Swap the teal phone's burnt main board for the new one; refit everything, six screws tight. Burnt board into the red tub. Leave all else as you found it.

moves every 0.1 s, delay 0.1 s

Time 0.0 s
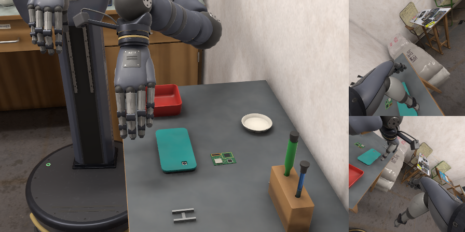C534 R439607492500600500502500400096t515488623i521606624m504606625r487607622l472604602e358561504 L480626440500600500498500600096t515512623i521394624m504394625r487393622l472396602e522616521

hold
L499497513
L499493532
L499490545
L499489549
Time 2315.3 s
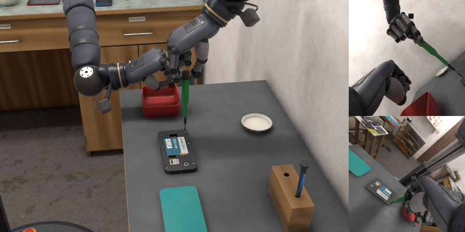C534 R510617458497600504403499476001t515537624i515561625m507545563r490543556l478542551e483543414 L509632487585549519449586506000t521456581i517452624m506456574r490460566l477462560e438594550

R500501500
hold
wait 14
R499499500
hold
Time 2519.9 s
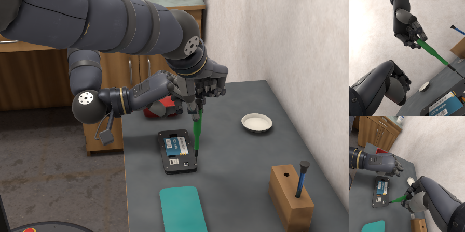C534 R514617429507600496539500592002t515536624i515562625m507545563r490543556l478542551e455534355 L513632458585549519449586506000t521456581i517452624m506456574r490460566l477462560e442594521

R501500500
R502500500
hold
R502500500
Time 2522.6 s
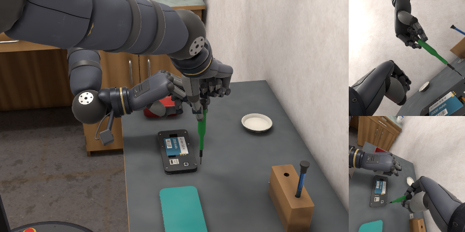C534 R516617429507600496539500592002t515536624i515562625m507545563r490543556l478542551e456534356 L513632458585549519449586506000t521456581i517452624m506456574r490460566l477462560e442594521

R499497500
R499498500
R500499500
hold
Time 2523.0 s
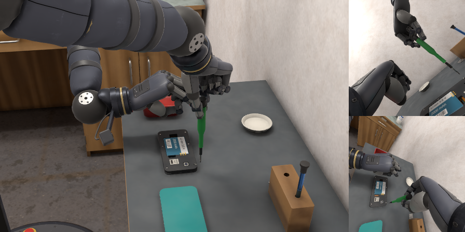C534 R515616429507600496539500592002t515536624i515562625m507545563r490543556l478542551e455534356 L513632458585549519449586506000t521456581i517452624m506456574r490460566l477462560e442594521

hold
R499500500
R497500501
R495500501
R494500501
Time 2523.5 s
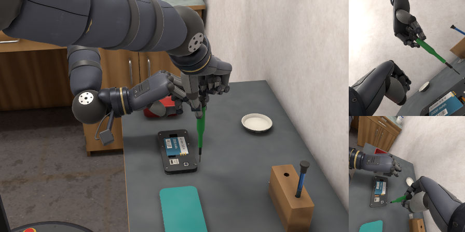C534 R515616429507600496539500592002t515536624i515562625m507545563r490543556l478542551e455534356 L513632458585549519449586506000t521456581i517452624m506456574r490460566l477462560e442594521

R493500501
R493500501
R495501501
R497502501
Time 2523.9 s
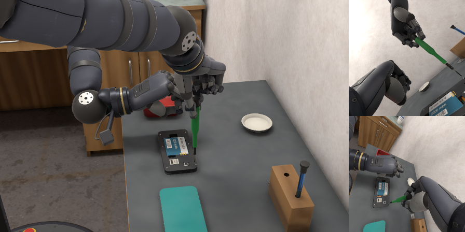C534 R512616430507600496539500592002t515536624i515562625m507545563r490543556l478542551e454534355 L513632458585549519449586506000t521456581i517452624m506456574r490460566l477462560e442594521

R499503501
hold
R500502500
hold
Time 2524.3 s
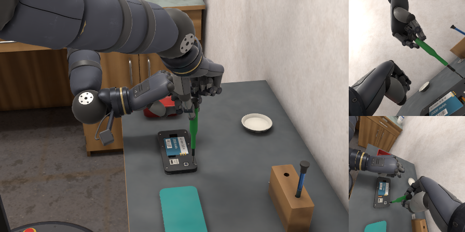C534 R512617430507600496539500592002t515536624i515562625m507545563r490543556l478542551e454534355 L513632458585549519449586506000t521456581i517452624m506456574r490460566l477462560e442594521

hold
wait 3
R501500501
hold
R501500500
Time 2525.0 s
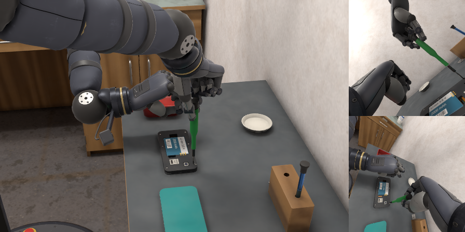C534 R512617430507600496539500592002t515536624i515562625m507545563r490543556l478542551e454534355 L513632458585549519449586506000t521456581i517452624m506456574r490460566l477462560e442594521

hold
R501500500
hold
hold
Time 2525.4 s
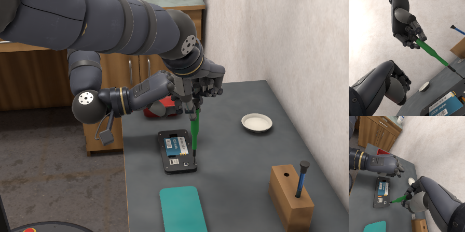C534 R512617430507600496539500592002t515536624i515562625m507545563r490543556l478542551e454534355 L513632458585549519449586506000t521456581i517452624m506456574r490460566l477462560e442594521

hold
hold
hold
hold
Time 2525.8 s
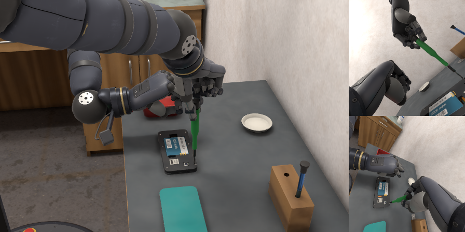C534 R512617430507600496539500592002t515536624i515562625m507545563r490543556l478542551e454534355 L513632458585549519449586506000t521456581i517452624m506456574r490460566l477462560e442594521

hold
hold
hold
hold
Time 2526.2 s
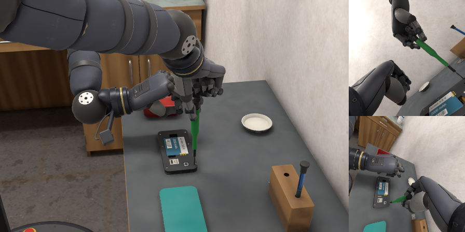C534 R512617430507600496539500592002t515536624i515562625m507545563r490543556l478542551e454534355 L513632458585549519449586506000t521456581i517452624m506456574r490460566l477462560e442594521

hold
hold
hold
hold
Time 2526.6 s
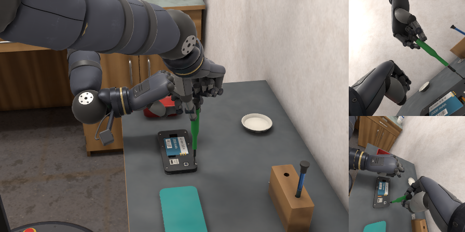C534 R512617430507600496539500592002t515536624i515562625m507545563r490543556l478542551e454534355 L513632458585549519449586506000t521456581i517452624m506456574r490460566l477462560e442594521

hold
hold
hold
hold
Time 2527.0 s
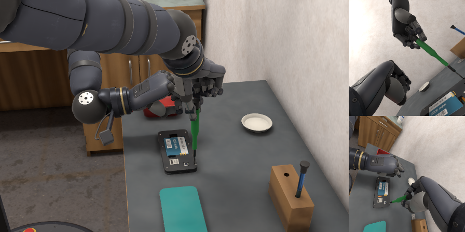C534 R512617430507600496539500592002t515536624i515562625m507545563r490543556l478542551e454534355 L513632458585549519449586506000t521456581i517452624m506456574r490460566l477462560e442594521

hold
hold
Rt501510497i501492498
hold
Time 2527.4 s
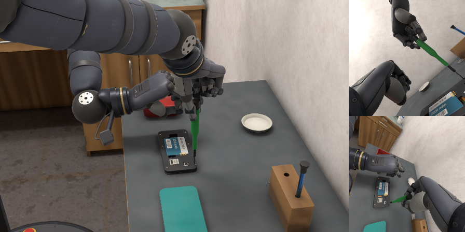C534 R512617430507600496539500592002t515536624i515562625m507545563r490543556l478542551e454534355 L513632458585549519449586506000t521456581i517452624m506456574r490460566l477462560e442594521

hold
hold
hold
hold
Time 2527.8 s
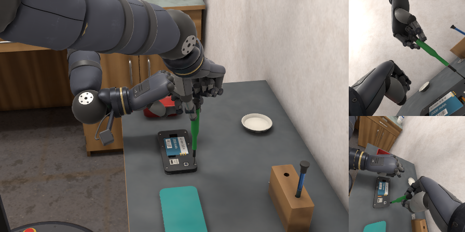C534 R512617430507600496539500592002t515537624i515563625m507545563r490543556l478542551e454534355 L513632458585549519449586506000t521456581i517452624m506456574r490460566l477462560e442594521

R500500499
hold
R500499499
hold
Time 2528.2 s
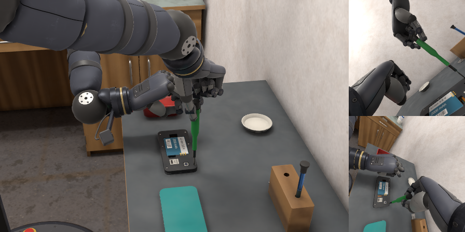C534 R512617429507600496539500592002t515537624i515563625m507545563r490543556l478542551e454534355 L513632458585549519449586506000t521456581i517452624m506456574r490460566l477462560e442594521

hold
hold
hold
hold
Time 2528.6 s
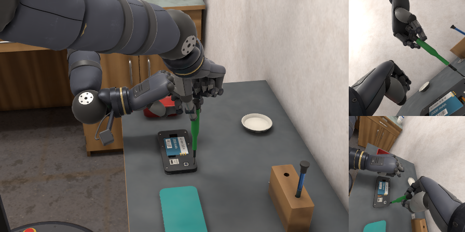C534 R512617429507600496539500592002t515537624i515563625m507545563r490543556l478542551e454534355 L513632458585549519449586506000t521456581i517452624m506456574r490460566l477462560e442594521

hold
R500500501
R500500502
hold
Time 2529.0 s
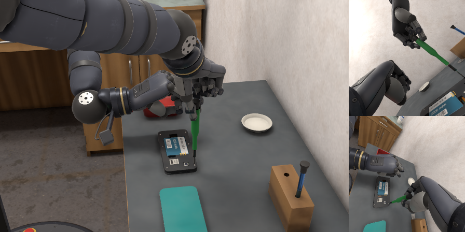C534 R513617430507600496539500592002t515537624i515563625m507545563r490543556l478542551e454534355 L513632458585549519449586506000t521456581i517452624m506456574r490460566l477462560e442594521

R499500501
hold
hold
R500500500
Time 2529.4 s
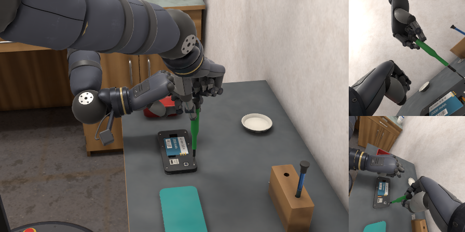C534 R512617430507600496539500592002t515537624i515563625m507545563r490543556l478542551e454534355 L513632458585549519449586506000t521456581i517452624m506456574r490460566l477462560e442594521

hold
hold
hold
hold
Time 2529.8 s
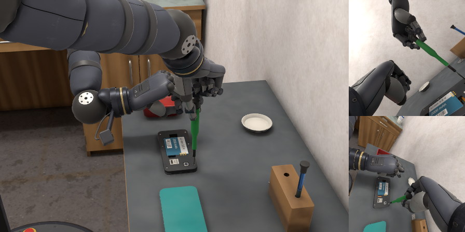C534 R512617430507600496539500592002t515537624i515563625m507545563r490543556l478542551e454534355 L513632458585549519449586506000t521456581i517452624m506456574r490460566l477462560e442594521

hold
hold
hold
hold
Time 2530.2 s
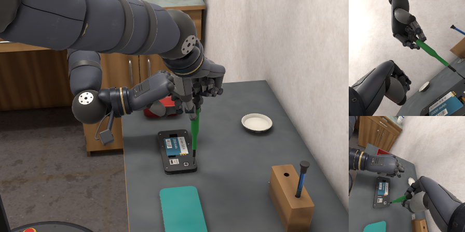C534 R512617430507600496539500592002t515537624i515563625m507545563r490543556l478542551e454534355 L513632458585549519449586506000t521456581i517452624m506456574r490460566l477462560e442594521

hold
hold
hold
hold
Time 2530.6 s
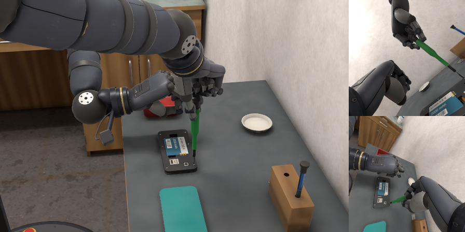C534 R512617430507600496539500592002t515537624i515563625m507545563r490543556l478542551e454534355 L513632458585549519449586506000t521456581i517452624m506456574r490460566l477462560e442594521

hold
hold
R499500499
hold
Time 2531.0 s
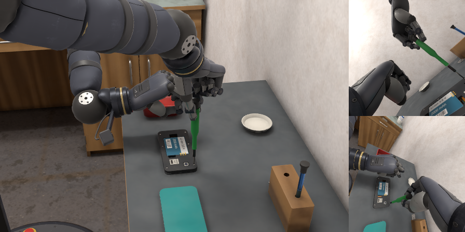C534 R512617430507600496539500592002t515537624i515563625m507545563r490543556l478542551e454534355 L513632458585549519449586506000t521456581i517452624m506456574r490460566l477462560e442594521

R498500499
R498499498
R498499498
R498499499
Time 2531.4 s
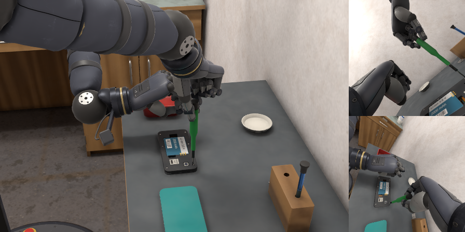C534 R512617429507600496539500592002t515537624i515563625m507545563r490543556l478542551e454534354 L513632458585549519449586506000t521456581i517452624m506456574r490460566l477462560e442594521

R498500499t500509497i501490497
R498499499
hold
R500497500
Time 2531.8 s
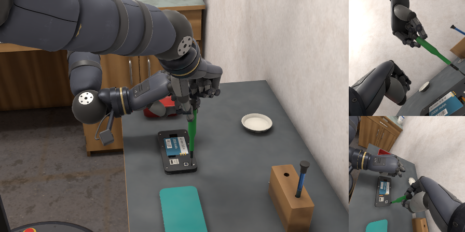C534 R511617429507600496539500592002t515537624i515563625m507545563r490543556l478542551e453534354 L513632458585549519449586506000t521456581i517452624m506456574r490460566l477462560e442594521

R500497500
hold
hold
R500498497502500500500
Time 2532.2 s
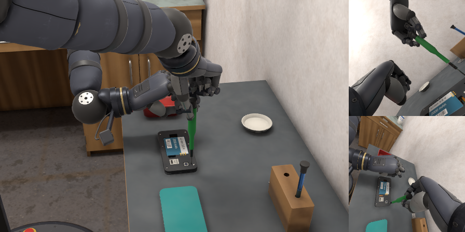C534 R511616429507600496539500592002t515537624i515562625m507545563r490543556l478542551e453534354 L513632458585549519449586506000t521456581i517452624m506456574r490460566l477462560e442594521

R500497494504498500500
R501498496503490501500
R502499499501479501500
R503499502500466500500
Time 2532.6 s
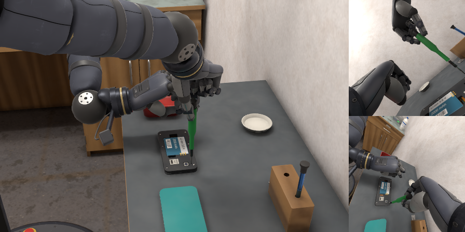C534 R511615427507600501525497597002t515537624i515562625m507545563r490543556l478542551e452536354 L513632458585549519449586506000t521456581i517452624m506456574r490460566l477462560e442594521

R503500503500457500500
R503500503500452500500
R503500503500450500500
R503500503500450500500
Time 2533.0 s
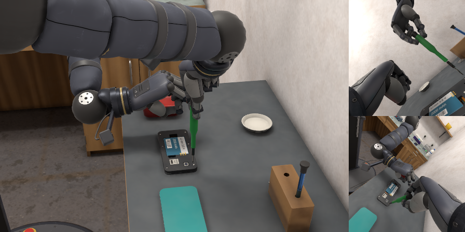C534 R512615428505600505459497591002t515537624i515562625m507545563r490543556l478542551e462542365 L513632458585549519449586506000t521456581i517452624m506456574r490460566l477462560e442594521

R503499503500450500500
R503499503500450500500e530498545
R502500503499450500500e529491546
R502500503498450499500
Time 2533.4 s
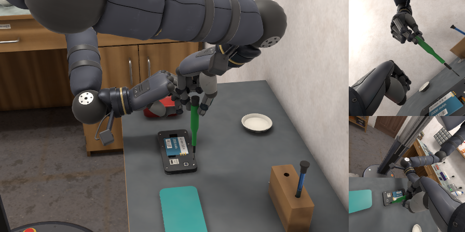C534 R513615430500600509413496548002t515537624i515562625m507545563r490543556l478542551e472543378 L513632458585549519449586506000t521456581i517452624m506456574r490460566l477462560e442594521

R503500503499450499500e518493540
R502500502499459500500
R502500502499470500500
R501501501499483499500
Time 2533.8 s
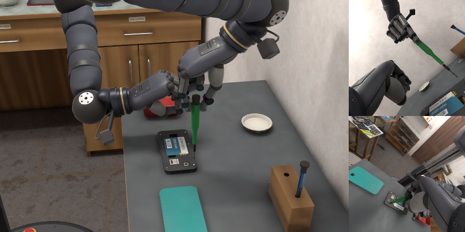C534 R514615431495600507401496486002t515537624i515562625m507545563r490543556l478542551e480540394 L513632458585549519449586506000t521456581i517452624m506456574r490460566l477462560e442594521

R501502500
R500502499499499499500
R500502499
hold
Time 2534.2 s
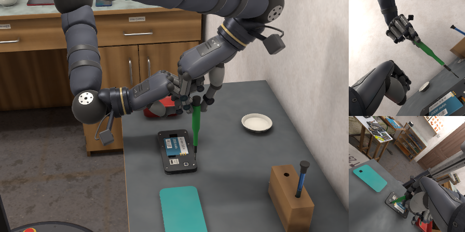C534 R514616431495600506403497476002t515537624i515562625m507545563r490543556l478542551e481540397 L513632458585549519449586506000t521456581i517452624m506456574r490460566l477462560e442594521

hold
hold
R499501500
R499502500t502509497
R499502500
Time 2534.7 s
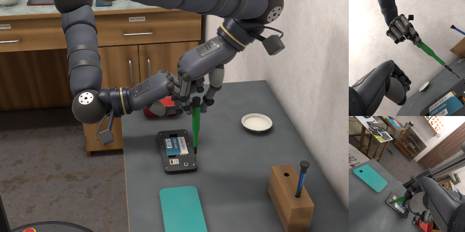C534 R514616431496600506403497476002t515537624i515562625m507545563r490543556l478542551e481540397 L513632458585549519449586506000t521456581i517452624m506456574r490460566l477462560e442594521

R500502500
hold
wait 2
R499501500
hold
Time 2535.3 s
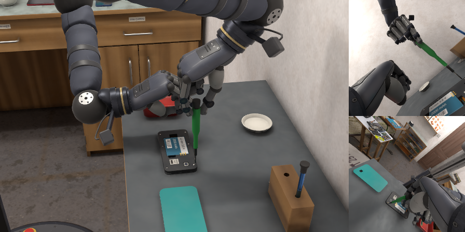C534 R514617431496600505403497476002t516537624i515562625m507545563r490543556l478542551e481540397 L513632458585549519449586506000t521456581i517452624m506456574r490460566l477462560e442594521

hold
R499500501
hold
hold
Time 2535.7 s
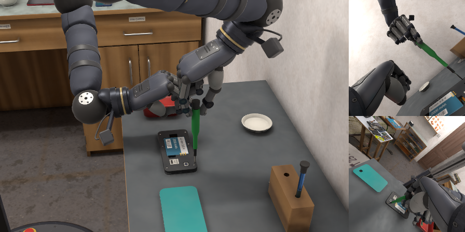C534 R514618431496600505403497476002t516537624i515562625m507545563r490543556l478542551e481540397 L513632458585549519449586506000t521456581i517452624m506456574r490460566l477462560e442594521

hold
hold
R500499500
hold
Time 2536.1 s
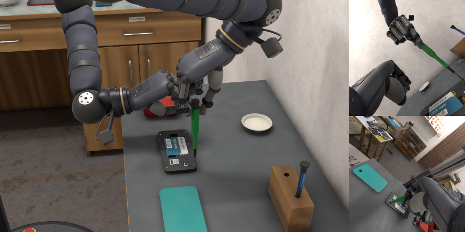C534 R513618431496600506403497476002t516537624i515562625m507545563r490543556l478542551e481540397 L513632458585549519449586506000t521456581i517452624m506456574r490460566l477462560e442594521

hold
hold
hold
R500499500
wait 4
R500500500
hold
R500500500t500509497i502490497
hold
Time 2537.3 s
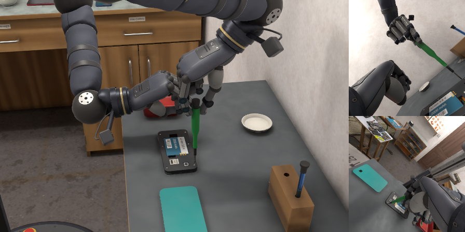C534 R514617431496600506403497476002t516537624i515562625m507545563r490543556l478542551e481540397 L513632458585549519449586506000t521456581i517452624m506456574r490460566l477462560e442594521

hold
R499500499
hold
R499500498e502497500
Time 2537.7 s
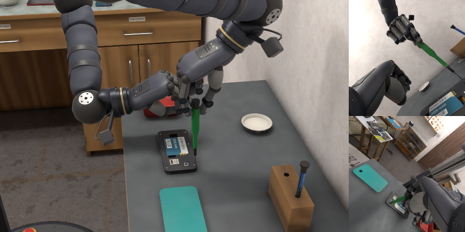C534 R513617431496600505403497476002t515537624i516562625m507545563r490543556l478542551e481540397 L513632458585549519449586506000t521456581i517452624m506456574r490460566l477462560e442594521

hold
hold
R500500500
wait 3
R500499500
R500498500
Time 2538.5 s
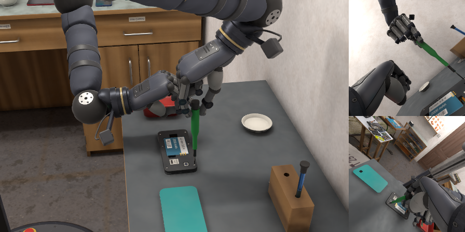C534 R513617430496600506403497476002t515537624i516562625m507545563r490543556l478542551e481539396 L513632458585549519449586506000t521456581i517452624m506456574r490460566l477462560e442594521

hold
R499498499
hold
R500498500
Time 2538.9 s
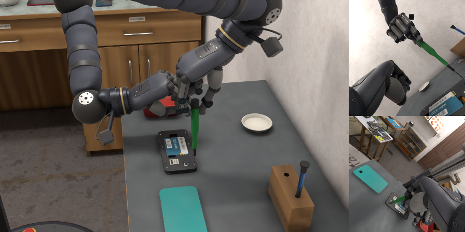C534 R513617430496600506403497476002t515537624i516562625m507545563r490543556l478542551e481539396 L513632458585549519449586506000t521456581i517452624m506456574r490460566l477462560e442594521

hold
hold
hold
R500499500
R499498499
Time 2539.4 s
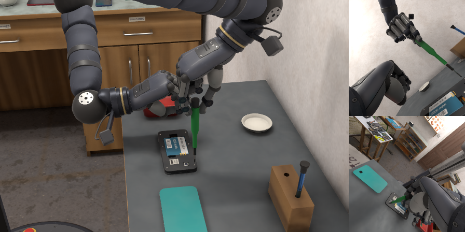C534 R513616430496600505403497476002t515537624i516562625m507545563r490543556l478542551e481539396 L513632458585549519449586506000t521456581i517452624m506456574r490460566l477462560e442594521

R499498498
R498499497
R497500497
R497501497t502509497
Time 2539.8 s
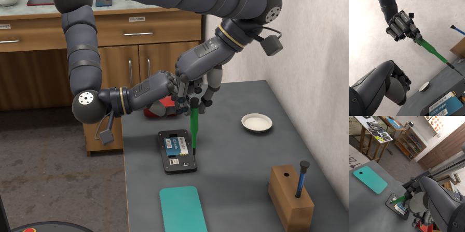C534 R513616429496600506403497476002t515537624i516562625m507545563r490543556l478542551e481539395 L513632458585549519449586506000t521456581i517452624m506456574r490460566l477462560e442594521

R498502498
R499503499
R499503500
hold
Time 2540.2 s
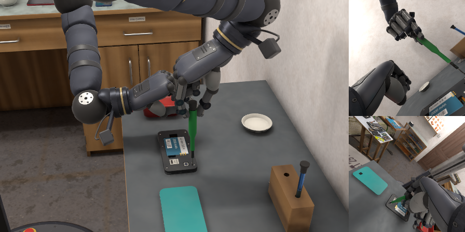C534 R512617429496600506403497476002t516537624i516562625m507545563r490543556l478542551e481539394 L513632458585549519449586506000t521456581i517452624m506456574r490460566l477462560e442594521

hold
R500500500
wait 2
R501500501
R501500502
R501500502
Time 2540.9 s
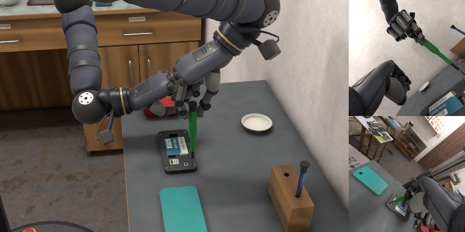C534 R512617429496600506403497476002t516537624i516562625m507545563r490543556l478542551e481539394 L513632458585549519449586506000t521456581i517452624m506456574r490460566l477462560e442594521

R501500501
hold
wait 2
R499500499
R498500499
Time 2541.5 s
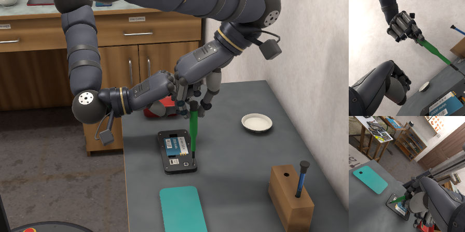C534 R512617429496600506403497476002t516537624i516562625m507545563r490543556l478542551e481539395 L513632458585549519449586506000t521456581i517452624m506456574r490460566l477462560e442594521

R498500498
R499499498
R499498499
R499497500
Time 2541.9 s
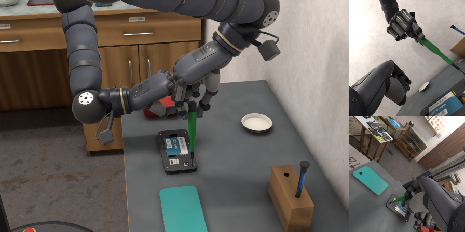C534 R512617428496600506403497476002t516537624i516562625m507545563r490543556l478542551e480539394 L513632458585549519449586506000t521456581i517452624m506456574r490460566l477462560e442594521

R500497500
R500497500
hold
hold
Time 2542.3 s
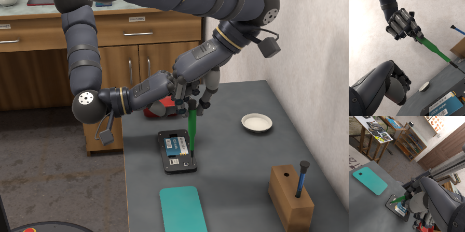C534 R512616429496600506403497476002t516537624i516562625m507545563r490543556l478542551e480539393 L513632458585549519449586506000t521456581i517452624m506456574r490460566l477462560e442594521

hold
R500502501
R500503502
R500503502
R501502501
